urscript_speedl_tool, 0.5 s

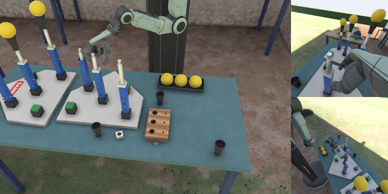R -259 730 988, -7 90 -44, -99 0 15, 28, tips 20 23 149, 20 88 150, 8 53 89, -13 48 79. Base. Camera 991, -2 71 71, 100 3 0

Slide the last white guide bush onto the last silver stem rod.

speedl(in_tool([-0.004, 0.001, -0.004, 0.00, 0.00, 0.00]), a=5)
rq_move(159)
set_thumb([-0.002, -0.027, 0.003])
set_index([0.005, 0.030, 0.004])
set_middle([-0.003, 0.012, 0.044])
set_ring([0.000, 0.000, 0.000])
set_base([0.000, 0.000, 0.000])
